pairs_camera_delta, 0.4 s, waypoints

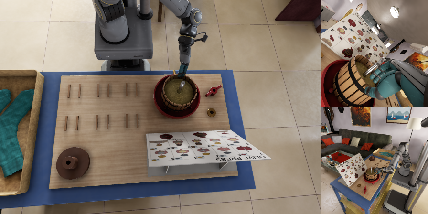R 89 -147 804, -16 64 75, -13 74 -66, 20, tips 13 23 104, 18 55 105, 4 56 105. Base. Camera 1692, 9 -31 -95

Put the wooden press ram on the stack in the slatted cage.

position x=+1 y=-2 z=-8 grip=+1 thumb thumb_x=+0 thumb_y=+0 thumb_z=+0 index index_x=+0 index_y=+0 index_z=+0 middle middle_x=+0 middle_y=+0 middle_z=+0 | base forward=+0 left=+0 turn_left=+0.0
